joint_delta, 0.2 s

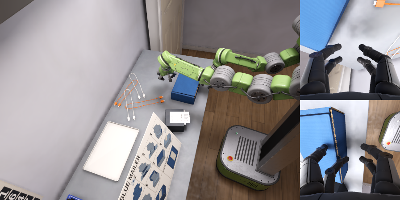R joints -28 -25 77 61 36 -121 -117, 488 -14 78, 27 3 -96, -96 -8 -28, 80, tips 18 -62 149, 18 34 147, -18 33 147, -18 -10 148. L joints -4 51 23 23 54 -103 -103, 735 54 123, 18 -39 -91, 78 61 -11, 41, tips 19 28 147, 18 -28 147, -18 -28 146, -18 28 146. Torso joints 694. Base. Camera 357 877 1036, 34 -51 -79, -89 -44 -9

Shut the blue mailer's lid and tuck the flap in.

R511534508439546459519502t500497497m500500500r500499500 L500500501500501498501501i500500500m500500500r500500500 B500500500
